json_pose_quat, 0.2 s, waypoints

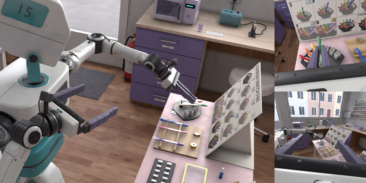R 326 -83 350, 39 92 -7, 91 -40 -12, 128. L 595 491 64, 82 -1 -58, -1 -100 0, 9. Base. Camera 625 -940 963, -17 83 -53, 96 26 9
{"right": {"position": [0.326, -0.083, 0.350], "rotation": [0.410, -0.633, -0.366, -0.545], "gripper": 0.128}, "left": {"position": [0.595, 0.491, 0.064], "rotation": [0.001, 0.887, -0.007, 0.461], "gripper": 0.009}, "base": [0.000, 0.000, 0.000]}

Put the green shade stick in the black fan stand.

{"left": {"position": [0.595, 0.491, 0.052], "gripper": 0.000}}
